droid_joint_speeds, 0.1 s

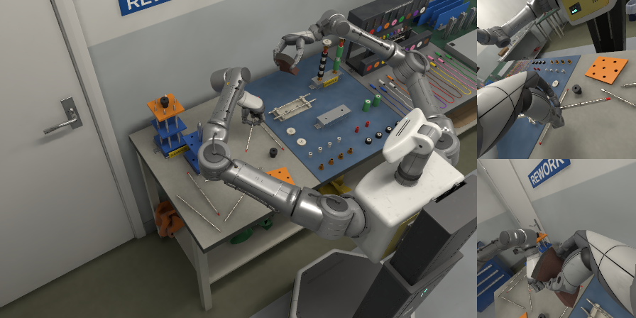R joints 81 51 -44 90 115 -58 45, 676 -19 325, -41 71 -58, 86 50 0, 36, tips 13 19 135, 25 73 136, 7 71 136, -11 74 132. L joints 84 52 -63 85 129 -88 -73, 634 141 128, 3 -2 -100, 57 82 0, 0, tips 18 -42 122, 21 -59 124, 7 -47 74, -11 -45 66. Torso joints 563. Base. Camera -315 826 1362, 52 -34 -78, -54 -84 1

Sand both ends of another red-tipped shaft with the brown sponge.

[0.00, 0.00, 0.00, -0.01, 0.00, 0.00, 0.00, 0.79, 0.000, 0.000, 0.000, 0.000, 0.000, 0.000, 0.000, 0.000, 0.000, 0.000, 0.000, 0.000, 0.06, -0.02, 0.25, 0.08, 0.12, -0.21, -0.42, 1.00, 0.001, -0.014, -0.010, 0.000, 0.000, 0.000, 0.000, 0.000, 0.000, 0.000, 0.000, 0.000, 0.000, 0.000, 0.000, 0.00]
